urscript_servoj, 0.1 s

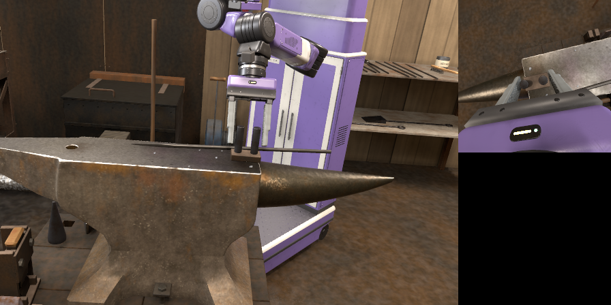R joints -98 74 75 99 -60 -87 141, 696 510 391, 31 30 -90, 70 -71 0, 67. Torso joints 268. Camera 1385 1080 713, -69 -62 -37, -69 72 8
servoj([-1.7189, 1.2991, 1.3012, 1.7292, -1.0434, -1.5224, 2.4616])
rq_move(100)
set_torso([0.268])

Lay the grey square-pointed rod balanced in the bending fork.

servoj([-1.7218, 1.2950, 1.3158, 1.7290, -1.0376, -1.5093, 2.4583])
set_torso([0.290])
